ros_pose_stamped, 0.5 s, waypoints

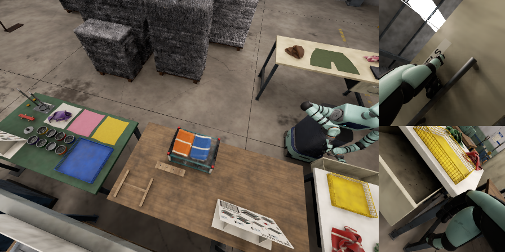R 490 -271 844, 0 0 -100, 98 19 0, 30, tips 13 18 104, 17 61 105, 3 61 105. L 525 20 653, 92 2 -39, -39 0 -92, 0, tips 54 -81 67, 19 -49 73, 4 -48 76. Base. Camera 1432 -1295 2125, -51 -15 -85, -31 95 2
right_pose: {position: {x: 0.4901, y: -0.2713, z: 0.8439}, orientation: {x: -0.636, y: -0.771, z: -0.003, w: 0.000}}
right_gripper: {position: 0.0301}
right_thumb: {thumb_x: 0.0128, thumb_y: 0.0179, thumb_z: 0.1043}
right_index: {index_x: 0.0175, index_y: 0.0606, index_z: 0.1050}
right_middle: {middle_x: 0.0033, middle_y: 0.0606, middle_z: 0.1053}
left_pose: {position: {x: 0.5250, y: 0.0197, z: 0.6532}, orientation: {x: -0.594, y: 0.587, z: -0.385, w: 0.393}}
left_gripper: {position: 0.0000}
left_thumb: {thumb_x: 0.0537, thumb_y: -0.0805, thumb_z: 0.0670}
left_index: {index_x: 0.0191, index_y: -0.0485, index_z: 0.0728}
left_middle: {middle_x: 0.0042, middle_y: -0.0480, middle_z: 0.0763}
base: {forward: 0.0000, left: 0.0000, turn_left: 0.000}

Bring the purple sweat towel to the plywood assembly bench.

right_pose: {position: {x: 0.4919, y: -0.2714, z: 0.8427}, orientation: {x: -0.636, y: -0.771, z: -0.002, w: 0.001}}
right_gripper: {position: 0.0303}
right_thumb: {thumb_x: 0.0128, thumb_y: 0.0180, thumb_z: 0.1044}
right_index: {index_x: 0.0175, index_y: 0.0611, index_z: 0.1050}
right_middle: {middle_x: 0.0034, middle_y: 0.0608, middle_z: 0.1054}
left_pose: {position: {x: 0.5317, y: 0.0203, z: 0.6527}, orientation: {x: -0.596, y: 0.591, z: -0.381, w: 0.389}}
left_thumb: {thumb_x: 0.0539, thumb_y: -0.0802, thumb_z: 0.0672}
left_index: {index_x: 0.0191, index_y: -0.0486, index_z: 0.0729}
left_middle: {middle_x: 0.0042, middle_y: -0.0562, middle_z: 0.0837}
base: {forward: 0.0158, left: 0.0010, turn_left: 0.000}
